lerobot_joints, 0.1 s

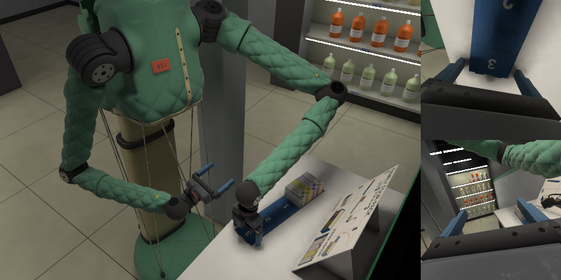R joints -22 16 -17 121 -72 64 -89, 392 8 1030, 5 98 21, 100 -5 0, 110. L joints 66 26 -108 107 59 -71 -3, 562 -19 865, 0 0 -100, 100 -5 0, 109. Torso joints 923. Base. Camera 1106 -621 1937, -61 50 -62, 66 75 -4
{"right_j1.pos": -21.5, "right_j2.pos": 15.7, "right_j3.pos": -16.5, "right_j4.pos": 121.5, "right_j5.pos": -71.5, "right_j6.pos": 64.5, "right_j7.pos": -89.3, "right_grip.pos": 100, "left_j1.pos": 66.2, "left_j2.pos": 25.8, "left_j3.pos": -108.4, "left_j4.pos": 107.0, "left_j5.pos": 59.2, "left_j6.pos": -70.9, "left_j7.pos": -2.6, "left_grip.pos": 100, "t1.pos": 922.8, "forward.pos": 0.0, "left.pos": 0.0, "turn_left.pos": 0.0}

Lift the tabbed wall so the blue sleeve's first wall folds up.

{"right_j1.pos": -21.5, "right_j2.pos": 15.7, "right_j3.pos": -16.5, "right_j4.pos": 121.4, "right_j5.pos": -71.5, "right_j6.pos": 64.5, "right_j7.pos": -89.3, "right_grip.pos": 100, "left_j1.pos": 65.8, "left_j2.pos": 25.6, "left_j3.pos": -108.5, "left_j4.pos": 106.4, "left_j5.pos": 58.7, "left_j6.pos": -70.5, "left_j7.pos": -2.7, "left_grip.pos": 100, "t1.pos": 922.9, "forward.pos": 0.0, "left.pos": 0.0, "turn_left.pos": 0.0}
